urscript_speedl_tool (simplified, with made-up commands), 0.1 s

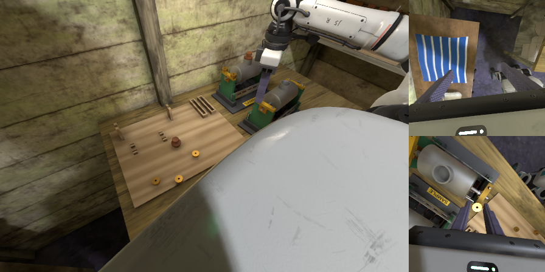R 196 364 490, 0 100 -1, -40 0 -91, 35. L -561 233 -88, 0 100 0, 69 0 72, 128. Base. Head -46 50. Camera 528, 0 77 64, 100 0 0

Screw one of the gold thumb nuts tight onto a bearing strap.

right: speedl(in_tool([0.000, 0.000, 0.000, 0.00, 0.00, 0.00]), a=5)
right: rq_move(176)
left: speedl(in_tool([0.000, 0.000, 0.000, 0.00, 0.00, 0.00]), a=5)
left: rq_move(0)
set_base([0.000, 0.000, 0.00])
set_head([0.00, 0.00])
